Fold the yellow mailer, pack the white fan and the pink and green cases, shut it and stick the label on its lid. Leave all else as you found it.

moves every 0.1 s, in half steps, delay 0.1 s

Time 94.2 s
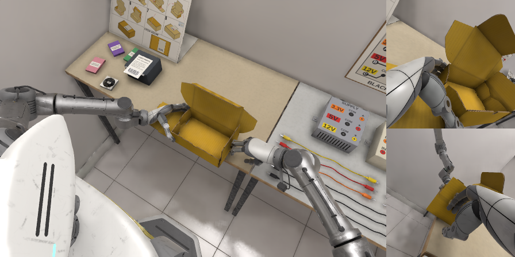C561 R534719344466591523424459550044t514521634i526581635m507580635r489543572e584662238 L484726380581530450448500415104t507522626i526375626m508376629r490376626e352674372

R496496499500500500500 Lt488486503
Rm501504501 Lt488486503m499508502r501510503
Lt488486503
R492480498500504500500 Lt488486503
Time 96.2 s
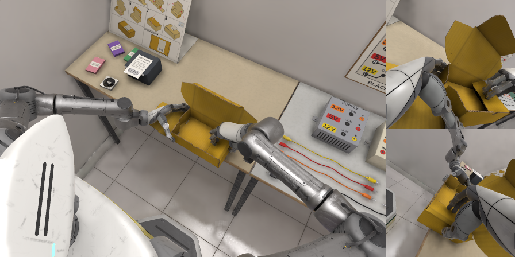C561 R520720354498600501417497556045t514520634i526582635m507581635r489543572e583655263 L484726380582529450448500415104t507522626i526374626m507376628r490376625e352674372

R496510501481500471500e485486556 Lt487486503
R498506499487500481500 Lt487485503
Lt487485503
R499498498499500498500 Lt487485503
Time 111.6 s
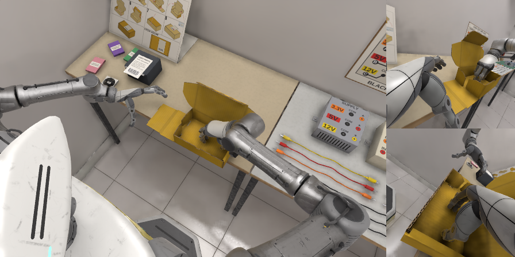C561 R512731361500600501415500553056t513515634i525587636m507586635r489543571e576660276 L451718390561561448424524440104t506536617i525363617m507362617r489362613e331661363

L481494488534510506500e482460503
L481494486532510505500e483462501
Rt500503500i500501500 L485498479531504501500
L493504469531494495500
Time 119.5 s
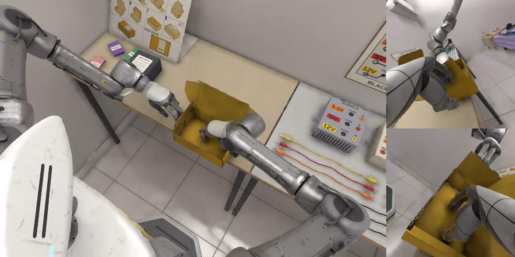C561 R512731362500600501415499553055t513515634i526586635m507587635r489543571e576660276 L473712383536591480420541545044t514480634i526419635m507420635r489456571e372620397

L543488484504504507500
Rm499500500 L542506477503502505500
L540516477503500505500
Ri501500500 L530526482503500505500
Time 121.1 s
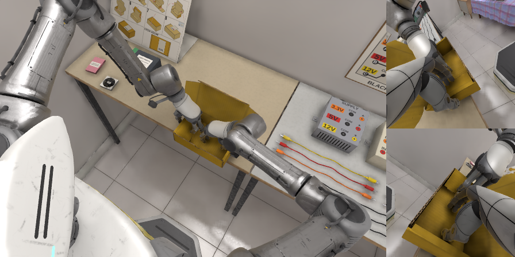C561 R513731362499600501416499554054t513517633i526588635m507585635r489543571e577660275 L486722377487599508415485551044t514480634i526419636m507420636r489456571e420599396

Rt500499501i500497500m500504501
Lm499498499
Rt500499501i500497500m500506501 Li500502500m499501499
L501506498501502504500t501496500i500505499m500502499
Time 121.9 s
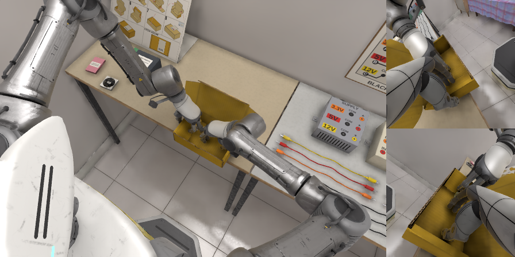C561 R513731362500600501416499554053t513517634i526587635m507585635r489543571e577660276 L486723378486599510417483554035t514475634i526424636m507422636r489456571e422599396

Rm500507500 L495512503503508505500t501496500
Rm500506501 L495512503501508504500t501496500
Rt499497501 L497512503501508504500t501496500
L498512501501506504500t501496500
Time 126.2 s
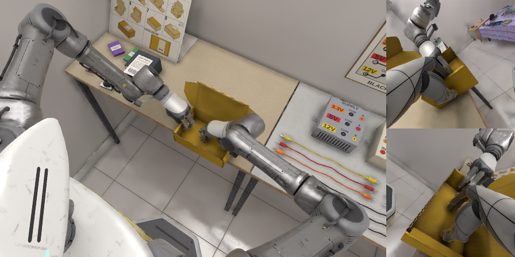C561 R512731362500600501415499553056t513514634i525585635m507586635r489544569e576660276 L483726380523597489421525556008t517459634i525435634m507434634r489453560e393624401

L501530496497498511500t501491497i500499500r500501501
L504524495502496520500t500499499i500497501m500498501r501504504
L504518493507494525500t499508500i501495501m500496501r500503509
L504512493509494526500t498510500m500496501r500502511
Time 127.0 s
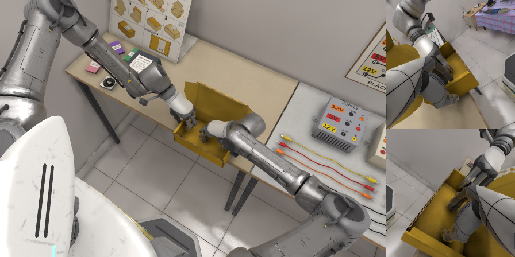C561 R512731362500600501415499553056t513514634i525586635m507586635r489543570e576660276 L484722380504600499416504554024t515470634i526430635m507430635r489457572e402611400

L486452506502500507500
L476470516
L476488516
L488504507
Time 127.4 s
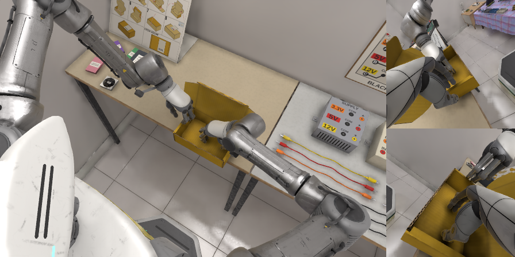C561 R512731362500600501415499553056t513514634i525586635m507586635r489543570e576660276 L480713382501600500416500554023t515470634i526430635m507430635r489456572e403598398

L498512501
L501516498
L500520500i500499501
L500526500i500498501
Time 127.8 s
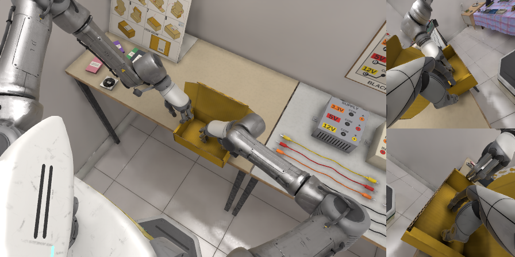C561 R512731362500600501415499553056t513514634i525586635m507586635r489543570e576660276 L479714382501600500416501554022t515470634i526432634m506431634r489456572e403598399

L500532500i500496502
L499538502m501496502
L497538503i500492503m501494503
Li500490504m501492504
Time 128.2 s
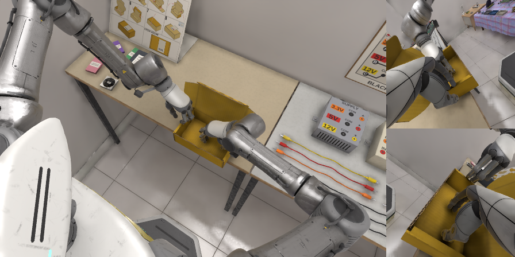C561 R512731362500600502415499553056t513514634i525586635m507586635r489543570e576660276 L480714381502600499416502554018t515470634i525436632m506435633r489456572e403600399

L494538505i501488505m501490504
Li501486505m501489505
Li501485505m501488505
Li501484505m501487505
L494528505i501482506m501486506
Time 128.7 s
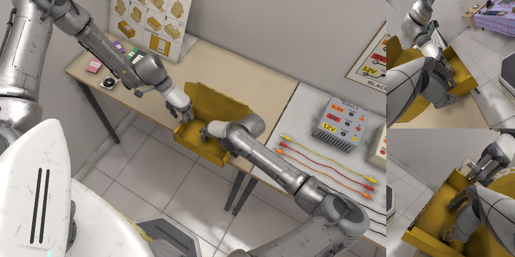C561 R512731362500600502415499553056t513514634i525586635m507586635r489543570e576660276 L480714381502600498416503554018t515469634i525436633m506435633r489456572e403600399

L496514505i501481506m501485506
L499500502m501486505
L502488499i501483503m501487504
R504506495 L485472508i500500499
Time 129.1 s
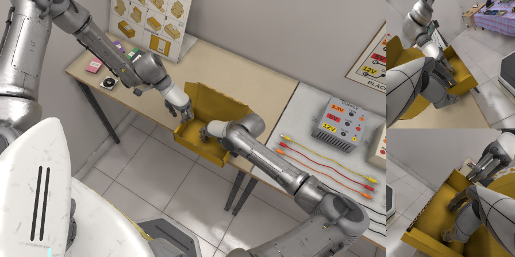C561 R512731362500600501415499553056t513513634i525585635m507585635r489543570e576660276 L480713382501600499416502554029t515469634i526422638m507427636r489456572e403598398

R506488493501502502500 L456460527i500510497m500505498
R502480499t500498501i500502501m500503501r500500501 L437458537i500511497m499510496
R493480502t498489501i500511501m500511501 L429458541m499509497e447464488
R488490505t497481500i500519500m500519500r500500501 L443470529e454484492
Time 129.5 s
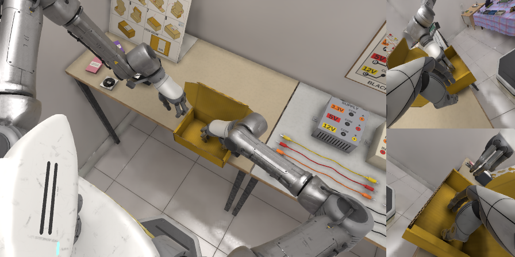C561 R513729362499600501416499554056t513515634i525587636m507587635r489543570e577659275 L473707387501600500416501554028t515470634i526427636m507425637r489456572e397590396

R486496506500500500500t497482499i500519499m500518499r500500501 L471488512i500501500m500502500e484496497
R489498509i500511499 Le506502502
R491498508
R490498505 L501500498
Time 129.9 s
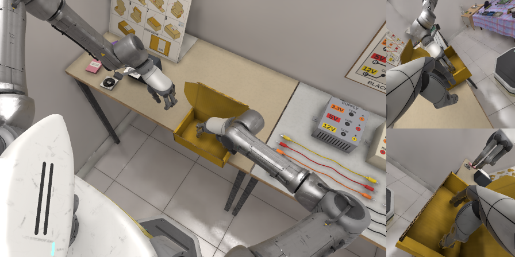C561 R511727363499600501416499554096t510495634i525608636m507607635r489543571e576659277 L465703391501600500416501554024t515469634i526429635m507429636r489456572e390587395

R488498507
R488498507499500498500
R488498507
R488498507
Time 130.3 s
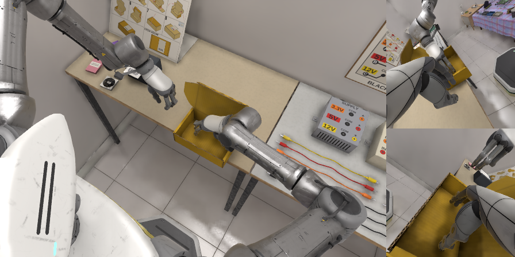C561 R509727365499600500416499554098t509494634i525608635m507608635r489543571e575659280 L465703391500600500416500554024t515469634i526429635m507429636r489456572e390587395

R488496507
R489496507
R489496507
R495500511
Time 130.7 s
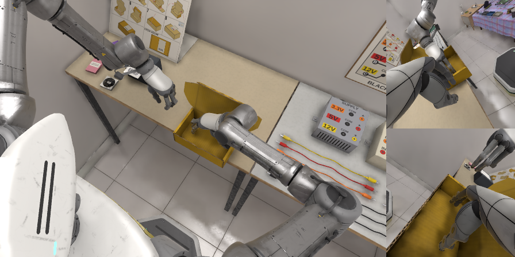C561 R506727367500600500416500554098t509494634i525608635m507608635r489543571e573660282 L465703391500600500416500554024t515469634i526429635m507429636r489456572e390587395

R506504516500498500500
R515504526
R522500532
R523498534e490486526
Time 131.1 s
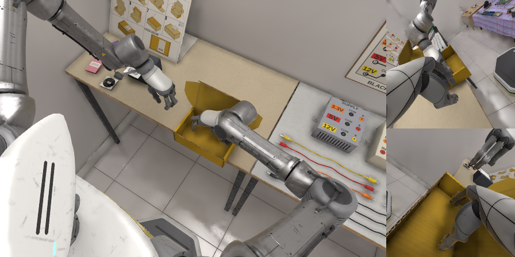C561 R507727371500600500415500553098t509494634i525608635m507608635r489543571e572659285 L465703391500600500416500554024t515469634i526429635m507429636r489456572e390587395

R523498536
R524498537
R525498535
R512482516
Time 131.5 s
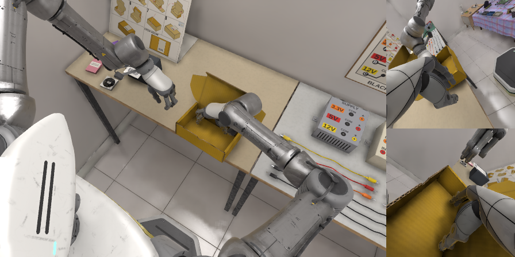C561 R512727380500600500415500553098t509494634i525608635m507608635r489543571e570657290 L465703391500600500416500554024t515469634i526429635m507429636r489456572e390587395

R497454491
R489432476
R487426475
R487424479
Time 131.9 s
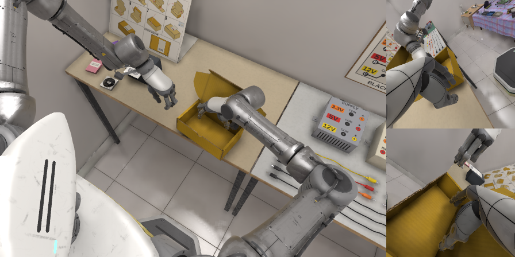C561 R512719380500600500415500553098t509494634i525608635m507608635r489543571e571653290 L465703391500600500416500554024t515469634i526429635m507429636r489456572e390587395

R491426483e517456499
R491444487
R497474491
hold
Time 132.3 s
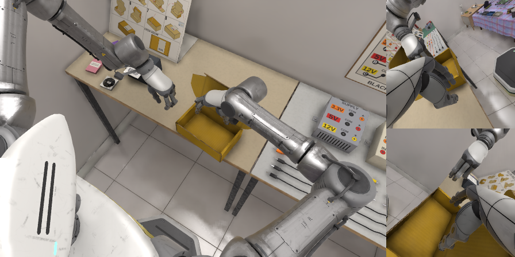C561 R510705377500600501415500553098t509494634i525608635m507608635r489543571e575645289 L465703391500600500416500554024t515469634i526429635m507429636r489456572e390587395

hold
hold
hold
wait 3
R517494486498512508500t500502500i500498500m500497500 L486498527500484500500t500502500i500498500m500498500e474514503
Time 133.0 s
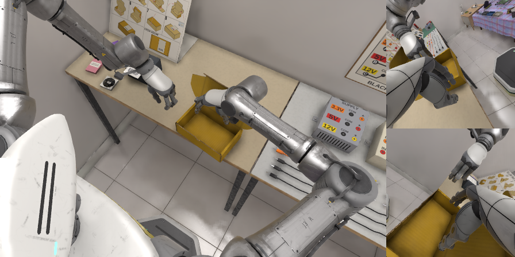C561 R510704376500600500415500553098t509494634i525608635m507608635r489543571e576644289 L465703391500600500416500554024t515469634i526429635m507429636r489456572e390587395

R533492472493524517500t501505500i500495500m500494500 L470500558500470500500t499506500i500494500m500494500e448524501
R540492466490530520500t501508500i500492500m500491500 L462502572500464500500t499509500i500491500m500491500e442528499
R540492466490530520500t502510500i500490500m500490500 L462502572500462500500t498510500i500490500m500489500e444530498
R540492466492530520500t502510500i500490500m500489500 L463500574502462501500t498511500i500490500m500489500e447530496
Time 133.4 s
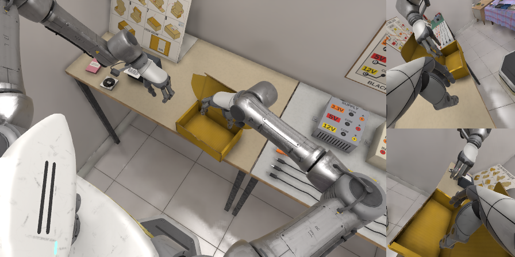C561 R515703372490599496424495565087t510499634i525603636m507602635r489543571e580645281 L460704401500600500408500538035t514475634i526424635m507424636r489456572e381591395

R540494466491530522500t502510500i500490500m500489500 L463502574502462501500t498511500i500489500m500489500e453532496
R540492466489530522500t502510500i500490500m500489500 L463502573500462500500t498511500i500489500m500489500e462524495
R540492464490530520500t502511500i500489500m500489500 L463500573500462500500t498511500i500489500m500489500e472518496
R540492464492530520500t502510500i500489500m500489500 L464500571502462501500t498511500i500489500m500489500e480512496
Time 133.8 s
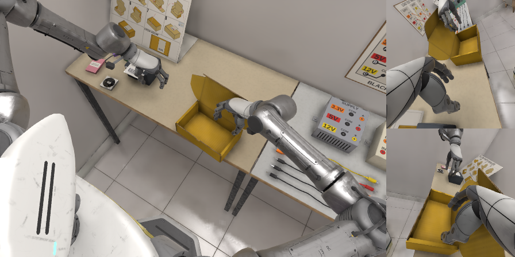C561 R523701365474596494442490581061t512512634i525590636m507588635r489543571e585646268 L452704418500600499401500511062t512488634i526410636m507410636r489456572e370596393

R540494464492530520500t502510500i500489500m500489500 L464500571502462499500t498511500i500489500m500490500
R540494466490530520500t501509500i500489500m500490500 L463502573502462501500t498511500i500489500m500490500
R538494465490528520500t501509500i500494500m500495500 L463502573502462501500t499508500i500492500m500492500
R538494465492528520500t500498500i500499500m500499500 L466502571502464501500
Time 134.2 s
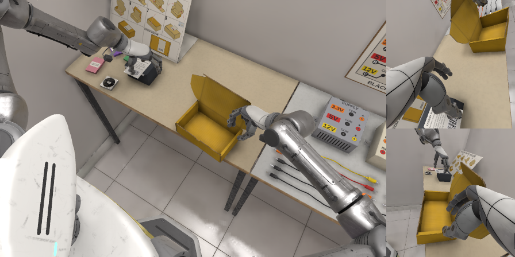C561 R531700358459591495463488592035t514524634i525575636m507574635r489543571e588646255 L445705434500600499402500483091t510503634i526395636m507396636r489456572e366598392

R538492465492530520500t500503499i500496499m500497499r500500499 L463502573502464501500
R538492465490530520500t500499500i500498500m500499500r501500500 L464500571502462501500
R538492470490530520500t501504500i500498500m500498500 L463500573502462501500
R537492474492530520500r500500501 L463500573502462501500
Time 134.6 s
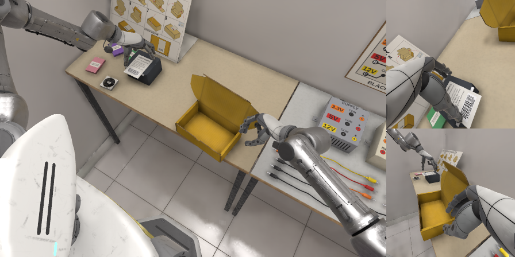C561 R539698352445584500486491599027t515527634i525571635m507571635r489543571e590644242 L437705449500600499410500456099t509507634i526391636m507391636r489456572e365600393

R538490478492530520500t500502500i500498500r499500500 L465502573502462501500
R537486488490528520500t500505499i500496499m500497499r499500498 L465502573502462501500
R536482498490528520500t500501500i501500500m500501500r499500500 L463502573502462501500
R536480507492530520500i500502500m500501500r500500501e502486494 L463502573502462501500
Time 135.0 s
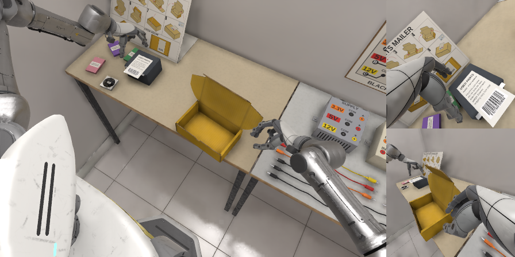C561 R546696348434575507508497600023t515530634i525569635m507570635r489543571e590641233 L429706466501600499426500433099t509507634i526391636m507391636r489456572e369602394

R536480511492530520500 L467500567502466501500
R538478513492530520500 L482498540504478501500
R535476517492530520500 L494498513
R535474517490530520500
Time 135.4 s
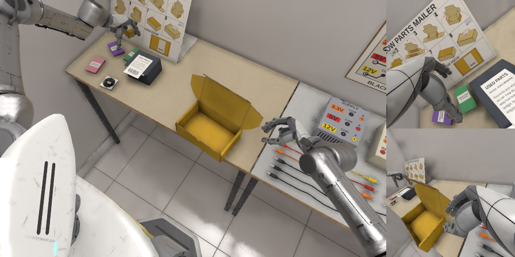C561 R554691351426565518530507595024t515531634i525571635m507571635r489543572e591638230 L423707479501600499443500418099t509507634i526391636m507391636r489456572e374604396

R535476517490530520500
R535476517492530519500
R535476517492530519500
R535476517492532520500
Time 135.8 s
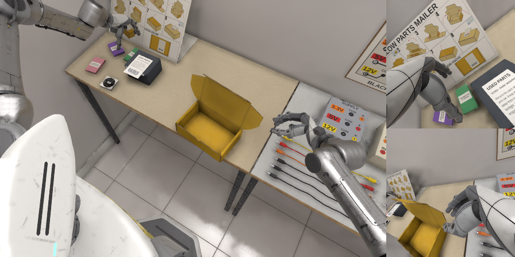C561 R562686356422555531548520586024t515531634i525571635m507571635r489543572e591636230 L423707479500600500443501417099t509507634i526391636m507391636r489456572e374604396

R533478516492530519500
R519486508495518511500
R506494502
hold
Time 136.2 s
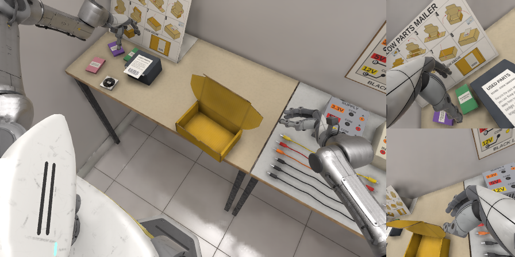C561 R568681359423548543560531574024t515531634i525571635m507571635r489543572e591636230 L423707479500600500443501418099t509507634i526391636m507391636r489456572e374604396

hold
hold
hold
L501532498
L502564499
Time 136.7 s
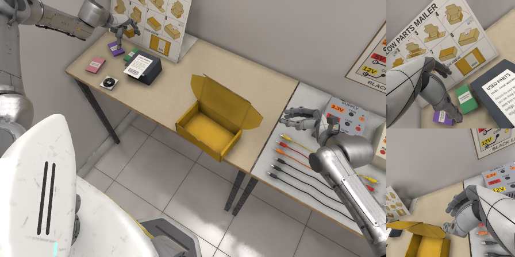C561 R568681360423548543560531574024t515531634i525571635m507571635r489543572e591636230 L423707479500600501443501418099t509507634i526391636m507391636r489456572e374604396

L502582501500502500500
L504578501500502500500
L502562499
L501544496
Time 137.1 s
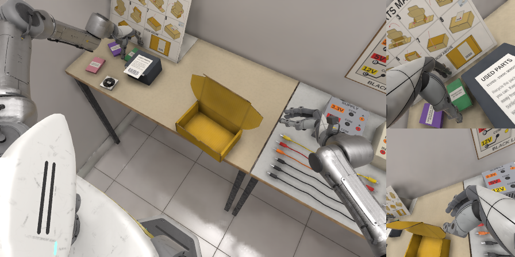C561 R568682360423548543560531574024t515531634i525571635m507571635r489543572e591636230 L424724480500600499443500418099t509507634i526391636m507391636r489456572e375618398

L499532498
L499530498
L501518498
L499506498
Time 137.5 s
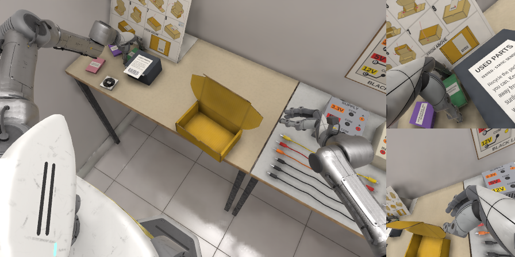C561 R568681359423548543560531574024t515531634i525571635m507571635r489543572e591636230 L424731480500600500443500418099t509507634i526391636m507391636r489456572e376626398

hold
Li500501500m500501500
Lt501496500i500504500m500504500
Li500504500
Li500504500m500504500
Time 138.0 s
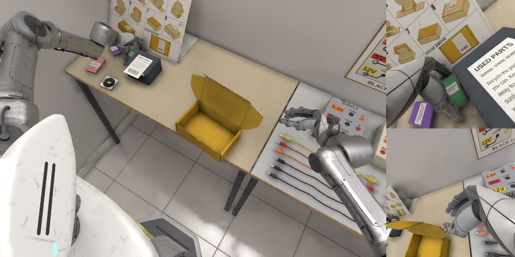C561 R568681360423548543560531574024t515531634i525571635m507571635r489543572e591636230 L424731480500600500443500418097t509506634i526393636m507392636r489456572e376627398

Lt500497500i500504500m500505500
Lt501497500i500504500
Lt501497500i500503500m500505500
Lt500500499i500499500m500505500
